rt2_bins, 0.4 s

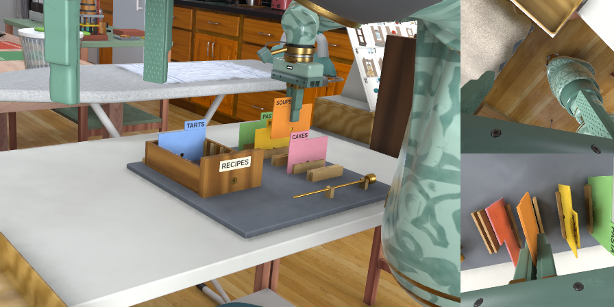R 442 -411 121, 0 0 -100, 90 -43 0, 3. L 324 398 321, 0 0 -100, 0 -100 0, 110. Base. Camera 39 786 407, 40 -87 -29, -90 -43 7

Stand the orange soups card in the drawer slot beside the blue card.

0 161 167 163 124 131 128 255 128 128 128 128 128 128 0 128 128 128
